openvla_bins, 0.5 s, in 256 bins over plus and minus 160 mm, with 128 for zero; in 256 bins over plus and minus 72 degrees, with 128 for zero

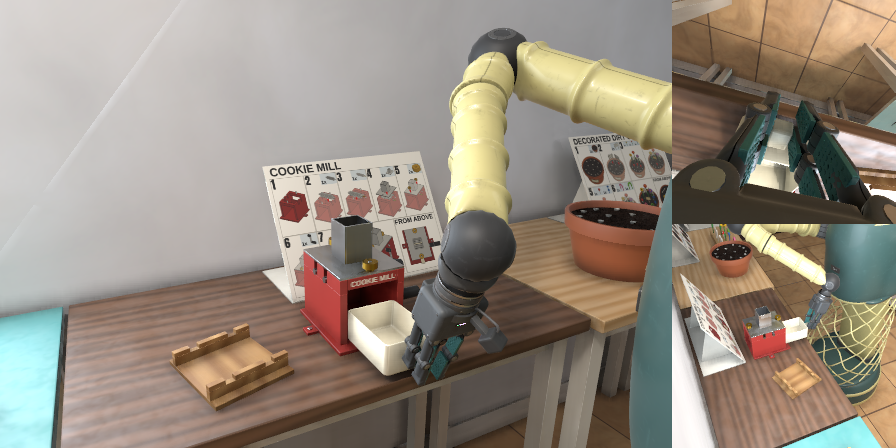R 134 206 739, -17 78 60, -90 13 -42, 21. Base. Camera 469, -1 -95 -30

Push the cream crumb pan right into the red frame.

114 121 155 128 128 128 0 128 128 128
